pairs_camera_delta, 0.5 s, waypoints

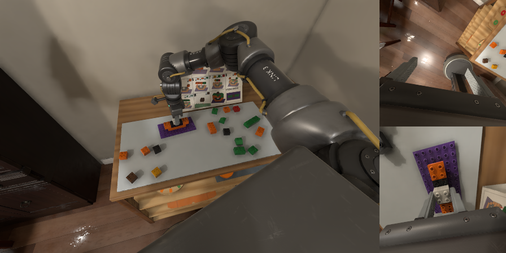R -70 -33 745, 0 64 77, -32 -73 60, 33. L -573 76 254, 0 64 77, 87 -38 32, 110. Base. Head -30 50. Camera 619, 0 -64 -77

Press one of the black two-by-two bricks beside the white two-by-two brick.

R: position x=+0 y=-7 z=-8 rotation rx=-0.1 ry=+0.0 rz=+0.0 grip=+14 | L: position x=+0 y=+0 z=+0 | base forward=+0 left=+0 turn_left=+0.0
